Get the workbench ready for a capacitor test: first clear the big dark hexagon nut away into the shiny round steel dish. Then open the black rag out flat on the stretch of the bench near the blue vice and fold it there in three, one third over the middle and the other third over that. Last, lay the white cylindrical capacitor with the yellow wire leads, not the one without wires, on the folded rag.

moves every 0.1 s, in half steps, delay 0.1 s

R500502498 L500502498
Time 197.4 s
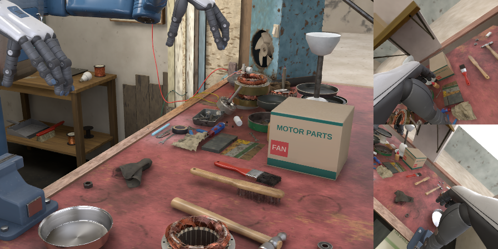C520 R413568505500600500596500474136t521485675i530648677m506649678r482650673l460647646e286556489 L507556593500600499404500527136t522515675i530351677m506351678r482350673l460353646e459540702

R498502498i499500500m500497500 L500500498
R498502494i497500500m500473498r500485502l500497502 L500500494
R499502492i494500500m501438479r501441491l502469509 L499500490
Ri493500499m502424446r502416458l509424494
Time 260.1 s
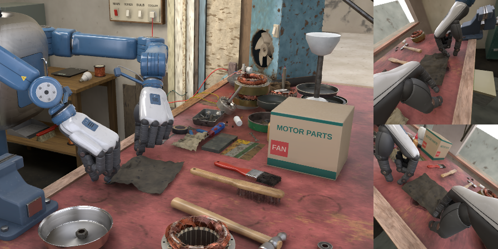C520 R442638525497599512599505487003t522548676i522583678m509562606r486557594l470556584e325513506 L463637572475597499467492594002t521451676i523417678m508438606r486443594l470444584e461585710

R490508497t500498500i499506501 L498490498t500503500i499497500
R484506497500498502500t500494500i498511500 L500478500500500498500t500506500i498492500
R486490497500492502500t500491500i498515500 L504468496500500496500t500509500i498489500e502472506
R498474496500484500500t500491500i498515499 L511470491500502496500t500509500i499490500
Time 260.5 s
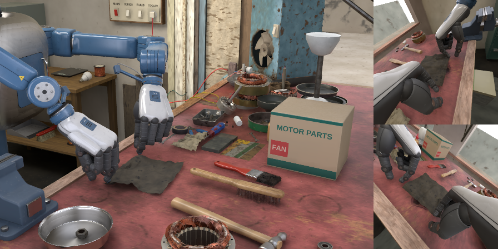C520 R441638525496599511599505488010t522545676i521590678m509562606r486557594l470556584e324513505 L463634572476597499467492594008t521455676i522413678m508438606r486443594l470444584e461583710

R521466494500474500500i500508500 L524476480500502494500
R539472489500468500500i501499500e499576458 L536488469498502494500i500497500
R559486484502464498500i501495500e534562472 L551496460498502494500i500498500
R572496481502464496500e561542487 L556500454498502494500
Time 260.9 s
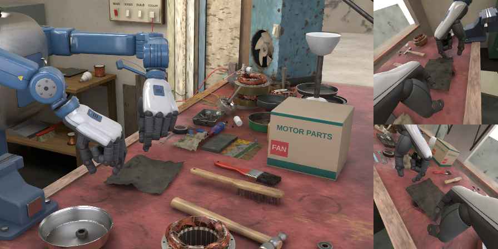C520 R446632523495599510600505508022t521538676i521599678m509562606r486557594l470556584e319526498 L470629568480598499468494595019t521462676i522405678m508438606r486443594l470444584e460579706

R575502484502466496500e573532495 L558502452497502492500i500499500
R573502483502468496500e574536498 L554502452497500490500m499500500
R571502483502468496500e574542500 L552502454497500490500
R572502481502468496500e578542504 L552500454497500492500
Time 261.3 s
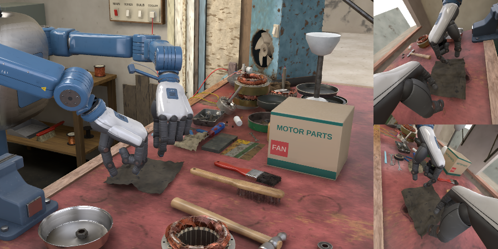C520 R461631520493599509594504533021t521537676i522597678m509562606r486557594l470556584e333534496 L482629558484599499469496595020t521463676i522405678m508438606r486443594l470444584e458579695

R574502481502468496500 L547500459497500492500i501500500
R574502481500466496500 L541502465499500492500
R563502487500472496500 L530502472498500494500m499500500
R545500491500480496500 L520500479498500494500e495490482
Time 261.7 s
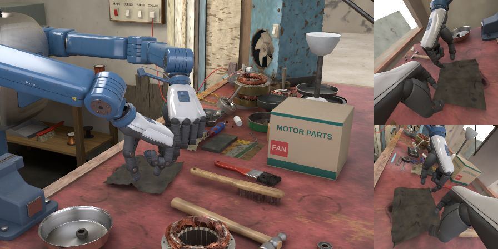C520 R477632516492599508583502555021t521537676i522597678m509562606r486557594l470556584e351543498 L492629550488599498470498595020t521463676i523405678m508438606r486443594l470444584e454580683

R523500494500488496500 L509498489e498488496
R506500496 Le502492504
hold
R498500500 Li500499500
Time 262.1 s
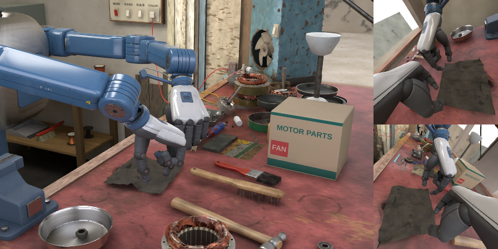C520 R482632516493599508579501561021t521537676i522597678m509562606r486557594l470556584e359547500 L494629548490600497470500595020t521463676i524405678m507438606r486443594l470444584e453578680

hold
Lm499500500
Li501500500
hold
L496498500
Li501500500
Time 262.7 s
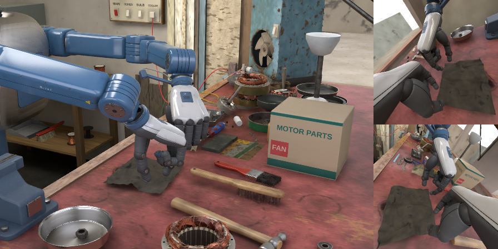C520 R482632516493599508579500561021t521537676i522597678m509562606r486557594l470556584e359547500 L494629548491600497470500595020t521463676i525405678m506438606r486443594l470444584e453578680

hold
hold
R488500503 L480502500
R473500508 L460502505
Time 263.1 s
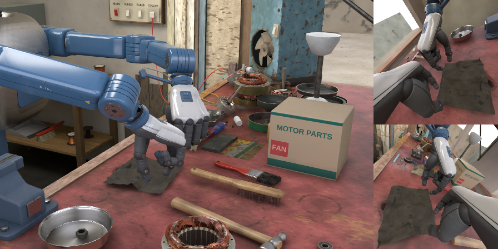C520 R482632516493599508579500561021t521537676i522597678m509562606r486557594l470556584e359547500 L494629549491600497470500595020t521463676i526405678m506438606r486443594l470444584e453578680

R459500513 L435500509e515494541
R451500516 L419498514e516488547
R452504518 L409502515e515486543
R461512515 L415508514i499500500e511494539
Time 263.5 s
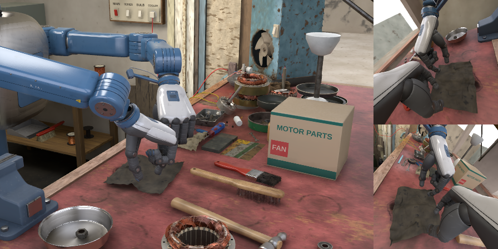C520 R475632519493599508579500561021t521537676i522597678m509562606r486557594l470556584e351545497 L482629550491600497470500595020t521463676i526405678m506438606r486443594l470444584e456576688

R475522508 L437518509500502502500e506502525
R488528503e498506498 L466528503
R494534498e504510498 L484538501
R500522498 L496530498
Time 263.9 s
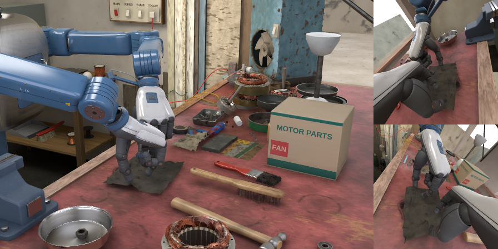C520 R469636521493599508579501561021t521537676i522597678m509562606r486557594l470556584e347547495 L468633553491600497470501596020t521463676i526405678m506438606r486443594l470444584e457576693

R498518498 L498524500
L500508498i499500500m501500500
R498492498t500506499i500494499m500500498r500501498l500500499 L502484498t501495499i498502499m501500499r500500499l500500499
R500478496t501512498i501488498m500499495r500500496l500500496 L510466497t501487497i499510497m501501495r500500496l500500497
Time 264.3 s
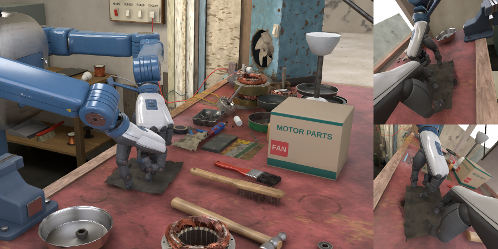C520 R469639521493599508579500561021t522537676i522596678m509562606r486557594l470556584e347547495 L468637553490599497471500596020t521463676i525404678m506438606r486443594l470444584e457578693

R513470493t501514497i502486497r500500496l501501496 L539466491t502480495i500517495l501500496
R529474486t499495501i499505501m500501502r500500502l500500502 L569484483m501500495r500500496l501499496
R546488479t499490502m500500503r500500503l500500503 L592500479t499512503i498490503m500500503r500500503l500500503
R552502478m500500503 L596504479i496485505m501500503r500500503l500500503
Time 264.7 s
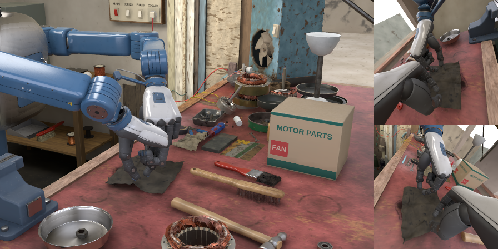C520 R472633520494599508579500561004t522548674i523586676m509561602r486557591l470556581e349546496 L476631551490599497471500596000t523445672i525419673m508439600r486443590l470444581e456577690

R542504481m499500502l500500501 L575504484m501500503
R527504486 L549502488m501499502r500500502l501500501
R513500493 L523500492i500499500
Lr500500501
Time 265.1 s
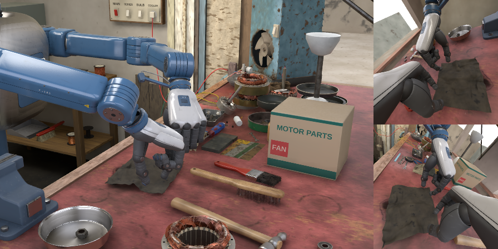C520 R481634516493599509579501561020t521538677i521596678m509561606r486557593l469556584e359548499 L492632548489599497471500596019t521462676i521405678m509439604r486443593l470444584e453580680

hold
hold
R502510494506504502500 L502510496498494504500e504498502
R507520490510506507500e521514508 L505520492497490510500e498510498
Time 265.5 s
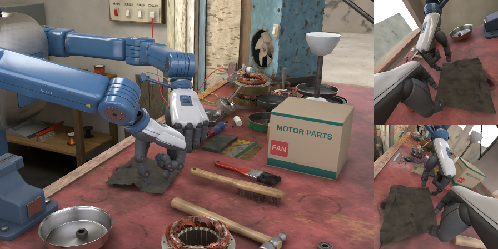C520 R482634516493599508579500561020t521537677i522596678m509561606r486557593l469556585e359548500 L493632548490599497471500596020t521463677i522404678m509438605r486443594l470444584e453580680

R505530490e523508508 L503526492e498518498
R502526496i501500500e516496507 L500524496e498516502
R496520498 L496518500500500500500e502510506
hold
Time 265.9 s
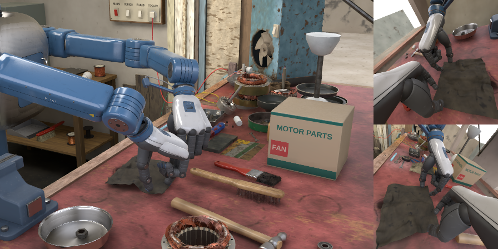C520 R483639515490599513581501559020t521538677i522596678m509561606r486557593l469556585e363551501 L494637547486599495466500594020t521463677i522404678m509438605r486443594l470444584e452582679

Ri499500500 L498506498
Ri498500500
Rt500501500i499499500 Lt500498500i499502500
Rt500504500i499496500 Lt500495500i500505500
R498508500i500495500 L498506496i500506500
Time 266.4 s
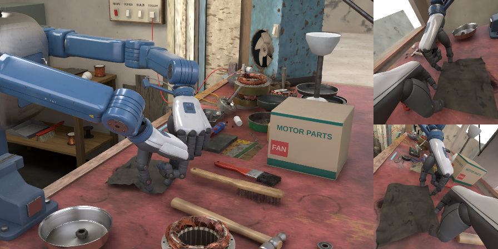C520 R483639515490599512581501559019t521538676i522595678m508561606r486557593l469556585e363550501 L494637547486599495466500594019t521462677i522405678m509438605r486443594l470444584e452583679

R500510502t500504500i500495500 L498506496t500496500i500506500
R500510502t500504500i500494500 L496506494t500496500i500507500
R498510502t500504500i500494500 Lt500496500i501507500
R498510502t500504500i501494500 L496506494t500496500i501507499
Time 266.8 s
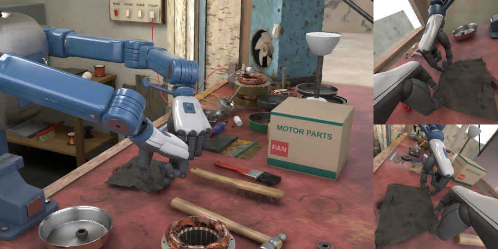C520 R483639515491599513581500559012t522542677i522591679m509561606r486557593l469556585e363551501 L494637546486599494466500594011t522457677i522411679m509438605r486443594l470444584e452583678

R498510502t500504500i501493499 Lt500496500i501508499
R498510502t500504500i501493499 L496506494t500496500
R498510502t499504500i500494500 L498506494t500496500i501506500
R498510502t500504500i500495500 L498506494t500495500i501506500
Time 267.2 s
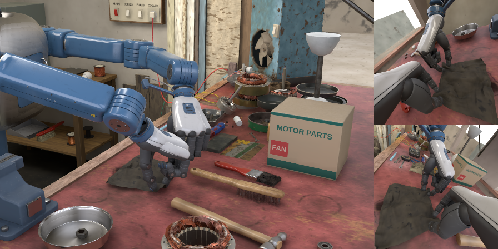C520 R484639516491599512581500559005t522546677i523584678m508561606r486557593l469556585e364550501 L494637545486599495466500594003t522452677i523418678m509438605r486443594l470444584e452583677

R500510504t500505500i500494500 L498506494t499495500i500506500
Rt500505500i501493500 L498506494t499495500i500507500
R498510502t500505500i501493500 L498506494t500495500i501507499
R498510502t500505500i501493499 L496506494t500495500i501507499
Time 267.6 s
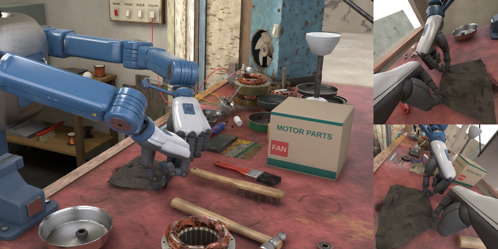C520 R484639517491599512581500559000t522552677i523578679m508561606r486557593l469556585e364550502 L494637544486599495466500594000t521447677i523424679m509438605r486443594l470444584e451583676

R498510502t500505500i501492498 Lt500494500
Rt500506500 Lt501491497i502509497m500500499r500500499l500500499
R498508502t500507500 L498506496t502483494i503517494m500501495r500500496l500500496
Rt501508498i501493498m500500499 Lt502477492i504523491l501500496
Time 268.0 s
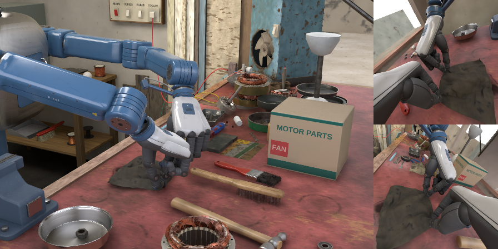C520 R484639518490599512581501559000t521553678i523574679m508561606r486557593l469556585e364550502 L494637544486599495466500594000t521447678i524426678m509438605r486443593l470444584e451582675

R498508500t502516495i503485495m501500496r500501497l501500497 L496504496m500500495r500500496l501499496
R498506500t503523492i504478492m501499495r500500496l501501496 L496502498m500500495r500500496l501499496
R498506500t503524491i504477491m500500495r500500496 Lr500500496
Rm500500495r499500496l501501496 L498502498t501477492m500500496r500499496l500499497
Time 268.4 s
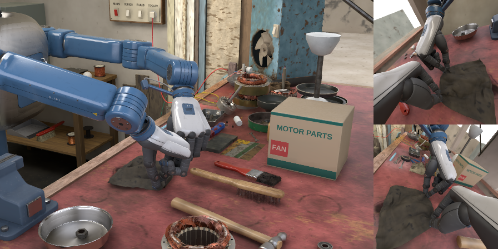C520 R484639518490599512581501559000t521553678i525573678m509561602r486557590l470556581e364550502 L494637544486599495466500594000t522446677i526426679m509438597r486443588l470443578e451582675

Rm500500495r499500496 Li502523491m500500496r500499496l500499497
Rm500500496r500501496l501501497 Lm500500496r500499496l500499497
R496504500500500498500m500500496r500501496l500501497 L496500498498500498500m500500496r500499496l500499497
R490492501497500488500m500500496r500501496l500501497 L490488499497500488500m500499497
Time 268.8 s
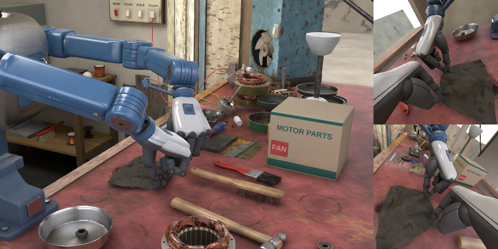C520 R484639518490599512581501559000t521553678i525572678m509561596r486557586l470557577e364550502 L494637544486599495466500594000t523446678i528427679m509438593r486442583l470442575e451582675

R484480503496500478500m500500496r500501496l500501497 L486476503494500477500r499498498l500499498
R480468504494500473500m500501496l500501497 L482466505492500473500m500498498
R480468504494500473500r499502498 L480468502492500475500r499498499
R488480501495500484500t502523492i503480492m500502498r499502498l500501498 L486482501495500486500r500498499
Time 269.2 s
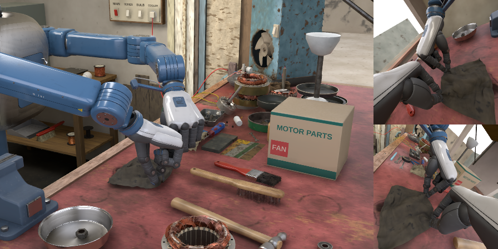C520 R482634519505600508580491559000t521553678i525572678m509562591r486558581l469559574e354548498 L492632544501600491467509594000t523446678i529427679m509437589r486440580l469441572e454579683

Rt501521493i502482493
Rt501523492i501480492r500502499
R500502500502500500500t500517495i499486495m500501499r500502499
Rt502514496i502489496
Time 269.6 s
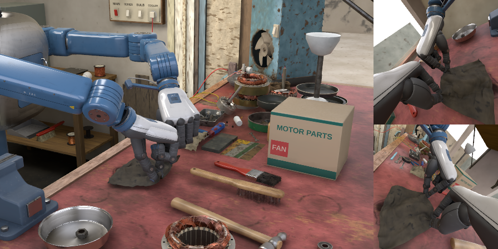C520 R482633518510599506580488559000t520553678i524572678m509564589r486561580l469560572e349548496 L491630544505599489467512594000t523446678i529427679m509436589r486439580l469441572e455577686

Ri502489496
hold
hold
hold
R490494501497500490500 L490492499497500488500e507484519
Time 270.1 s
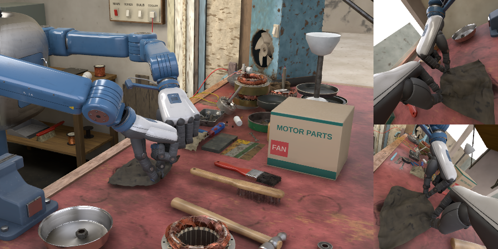C520 R482633519510599507580488559000t520554677i524574679m509564588r486562579l469560572e349548495 L491630544505599489467512594000t523446678i529427679m509436589r486439580l469441572e455577686

R482486505494500479500 L482484501494500477500e510470533
R475480508492500471500t502514496i502486495 L474478502490500471500
R473486510492500471500t502513496i502487496 L472486504492500471500
R475484510492500469500t502515496i502486495m500500501 L472486504492500471500
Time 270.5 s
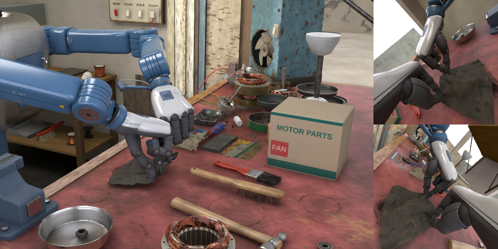C520 R480630520522598503578481560000t520554677i524574679m509564588r486562579l469560572e340549493 L489628544518597485469520593000t523446678i529427679m509436589r486439580l469441572e457573691

R471492510492500471500t502514496e433514483 L469492506492502471500
R467500510492500471500 L467500506492502471500
R465502511492500471500t502513496i502488496 L465502505492500471500
R465506509492500473500t502514496i502487496 L465506505492500473500
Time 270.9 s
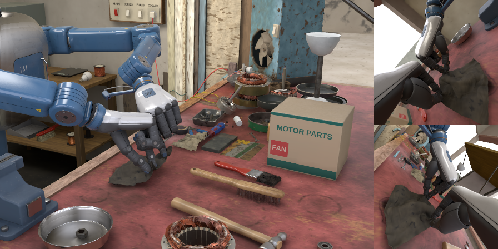C520 R475627521542590496573469561000t520554678i523574679m509564589r486562579l469560572e325552489 L484625546538590479475532591000t523446678i529427679m509436589r486439580l469441572e458572696

R469506508494498477500t503516495i503485495 L469506506494500477500
R482506505497498486500t502514496i502487496 L482506503497500488500e502510506
Rt502517495i502486495 L494504500498500496500
Rt502515496i502488496m500500499
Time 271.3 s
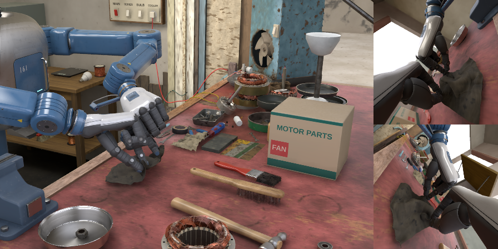C520 R470627523557582492566460563000t520553678i524572678m509564589r486562579l469560572e314559486 L479625547552582474481540590000t523446678i529427679m509436589r486439580l469441572e459577699

Rt502514496i502489496
L500502498502500500500
hold
hold
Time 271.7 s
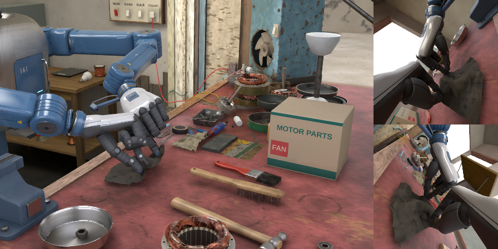C520 R470628524557582492566460563000t520552678i524572678m509564588r486562579l469560572e314560486 L479625547552582474481540590000t523446678i529427679m509436589r486439580l469441572e459577699

R500502496
hold
hold
hold
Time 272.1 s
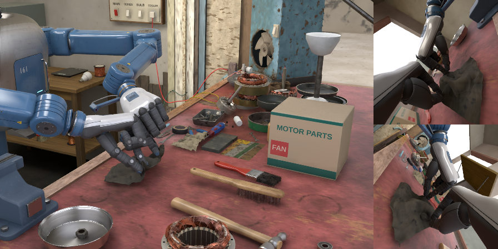C520 R470628523557582493566460563000t520552678i524572678m509564588r486562579l469560572e314560486 L479625547552582475481540590000t523446678i529427679m509436589r486439580l469441572e459576698

R499494492500500498500 L502494502498500498500
R499488488498500496500 L506486506498500496500
R499484484498500496500 L507482511498500496500
R499484486498500496500 L505482508498500496500
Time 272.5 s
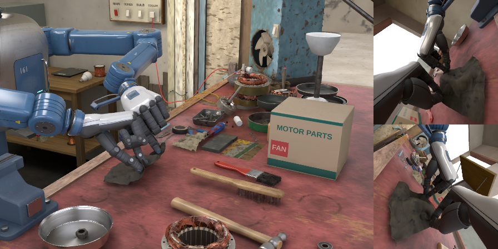C520 R470626522558581492566459564000t520552678i524572678m509564588r486562579l469560572e313561486 L480623548553580474482541589000t523446678i529427679m509436589r486439580l469441572e459576700

R499490490
L502498500
hold
hold
hold
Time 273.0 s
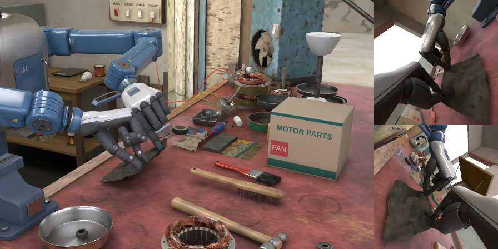C520 R470624520559580491565459564000t520552678i524572678m509564588r486562579l469560572e312562486 L481621549554580473482542589000t523446678i529427679m509436589r486439580l469441572e459576701

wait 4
R486504501500500498500 L486504503500500498500
R471506506500500496500 L471506508500500496500
R461510507498500494500t502516495i502488496m500500501e462504499 L459510511500500494500
R461516507e464506499 L457514509498500494500
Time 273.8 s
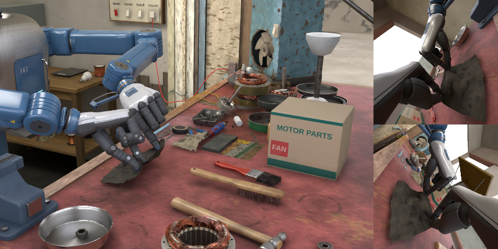C520 R468624521560579491565458564000t520552678i524572678m509564588r486562579l469560572e308563486 L478622550555579473483542589000t523446678i529427679m509436589r486439580l469441572e460577702

R467522506t502515496i502489497e472508500 L465520507
R478524504500500500500t502517495i502487495 L475526506
R490514501t502518494i502485494 L488516501
Rt502513496i502487496
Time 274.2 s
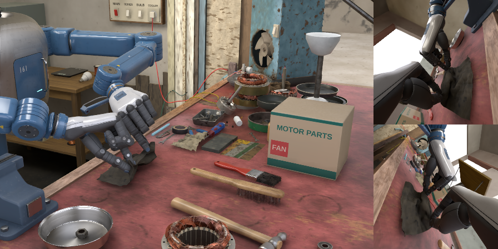C520 R461628523562578491564457564000t520554678i524574679m509564589r486562579l469560572e302566486 L471625552557577472484544588000t523446678i529427679m509436589r486439580l469441572e460580703

R500504496 L500502498
Ri502487496
hold
hold
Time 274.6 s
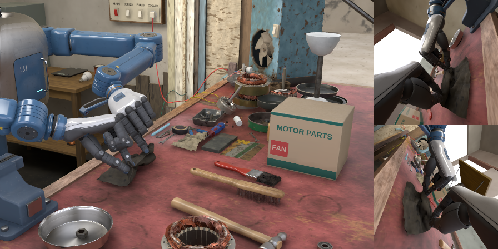C520 R461628523562578491564457564000t521554678i525573679m509564589r486562579l469560572e302566486 L471626552557577472484544589000t523446678i529427679m509436589r486439580l469441572e460581703

R486504501 L486504503
R471506506 L471506506e502496504
R465510507502500502500 L465512507502500504500e500500500
R467516506504500506500t502516495i502486495 L469516506504500506500e500502500
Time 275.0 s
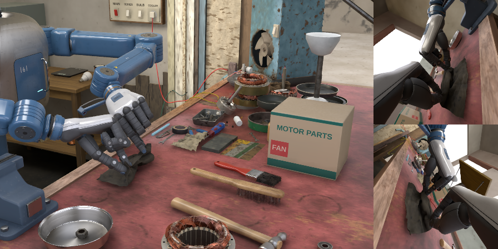C520 R458629524562578491564457564000t520553678i524572678m509564589r486562579l469560572e299567486 L468627553557577472484544589000t523446678i529427679m509436589r486439580l469441572e460581703

R476522502503500510500t502515496i502487496 L477522506505500508500e500504500
R484526503503500510500t502514496i501489496 L484526505503500510500e500508502
R492518499 L490518501
R498508498500500504500 L496506498502500502500
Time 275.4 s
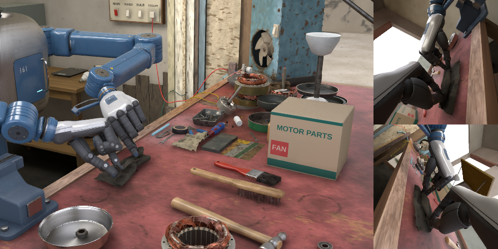C520 R452633526558581492566459563000t520554678i524573679m509564589r486562579l469560572e295569486 L462631555553581474482541589000t523446678i529427679m509436589r486439580l469441572e460582703

hold
hold
hold
Ri502488496r499500500 L500502500t500478492i499521491
R498500496t502506498i501495498m500500503r500497503l501499502 L500500500t499487495i497512495m500501505r500501502l501501502
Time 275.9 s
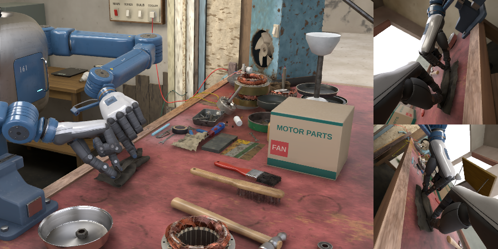C520 R452633526556582492567460563000t520554678i523574679m509564589r486562579l469560572e296568486 L462631555552582475481540590000t523446678i529427679m509436589r486439580l469441572e460582702

Rt502497499i499509501m500498510r500498505l501498506 L500500500t498500498i495497498m500503511r500503509l501503508
R498500496t502492499i498516501m500498509r500497512l501497511 L500498500t499508500i495487500m500501510r500505510l501502507
R500500494t501491500i498515500m500498511r500498511l501497509 L502500502t501510500i497487499m500500509r500502510l501502509
R500498496502502500500i499506499m500499507 L500498502500498502500i497488500m500500507r500501506
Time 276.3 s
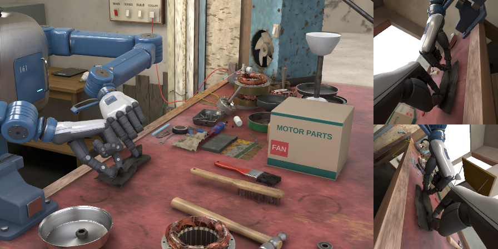C520 R451633525556582492567460563002t522550676i522585679m509562599r486558588l469557580e295568486 L462631555552581475481540590000t521449676i524419678m509438599r486443589l470444579e460582703

R500496496506508506500t500498500r500500503l500500502 L500496500499492510500t500503500i499496500r500500503
R498492496511514515500m500500502l500500501 L500492500501486518500i499500500r500500502l500500502
R498488494513518519500r500500501 L500490502500482522500i500501500
R499488492514522521500 L500488502502482524500i500501500e499486490
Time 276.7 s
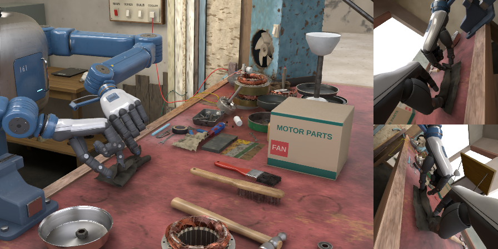C520 R451632525550586493573462556007t522546677i522588678m509562605r486557593l469556584e296564487 L462629556546586478472538588008t521455677i522412678m509438605r486443594l470445584e460582702

R501488492514522521500 L502488502502480526500
R501488490514522523500 L504486502502480526500
R501488492514522523500 L502488500500480526500
R503488492512522521500 L504488500500480524500
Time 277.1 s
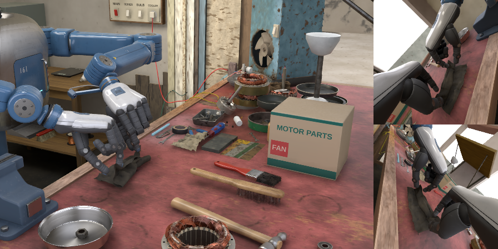C520 R450629524535594496587469540007t522546677i522588678m509562605r486557594l469556584e302546490 L461627557532593484453530583007t521455677i522413678m509438605r486443594l470444585e459580700

R503490492512522521500 L506490500502480524500
R505490492514522521500 L508490501502480524500
R507490490514522521500 L508490499502480526500e499492492
R507490490514520521500 L508490499502480526500
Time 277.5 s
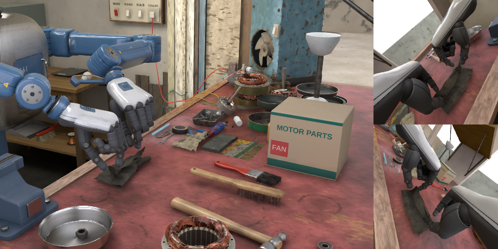C520 R450627523520598502596480522007t522546677i522588678m509562605r486557594l469556584e309532495 L461625558516598488436520575007t521455677i522413678m509438605r486443594l470444585e458580697

R509490491514520521500 L510488499500480524500
R509492491514522521500 L510492499500480524500
R509492493513520519500 L512492497500482522500
R508492495511516517500 L510494499502484520500
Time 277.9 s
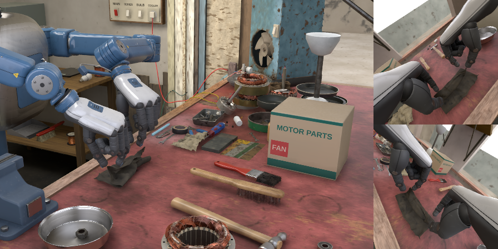C520 R450625522505599511600494505007t522546677i522588678m509562605r486557594l469556584e316526497 L463623558498599489424506564007t521455677i522413678m509438605r486443594l470444585e458580695

R504496494505510510500 L506496498
L502500498
L498500498500500500500
L498500498
